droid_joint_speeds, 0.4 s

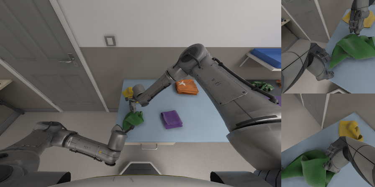R joints 92 19 -125 96 67 -28 93, 543 62 830, -45 -2 -89, 82 38 -42, 27, tips 15 29 134, 25 73 135, 6 73 135, -11 73 131. L joints 34 41 -98 132 3 -105 155, 371 122 802, 7 -27 -96, -68 -71 16, 42, tips 14 -22 134, 25 -80 136, 7 -79 135, -11 -80 131. Torso joints 801. Base. Head 0 48. Camera 135 1 1498, 67 0 -75, 0 -100 0

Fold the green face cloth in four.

[-0.07, -0.01, 0.00, 0.01, -0.14, -0.02, 0.07, 0.73, 0.000, 0.000, 0.000, 0.000, 0.000, 0.000, 0.000, 0.000, 0.000, 0.000, 0.000, 0.000, -0.10, -0.04, 0.07, -0.11, -0.06, 0.06, -0.08, 0.60, 0.000, 0.000, 0.000, 0.000, 0.000, 0.000, 0.000, 0.000, 0.000, 0.000, 0.000, 0.000, 0.000, 0.000, 0.000, 0.000, 0.00, 0.00]
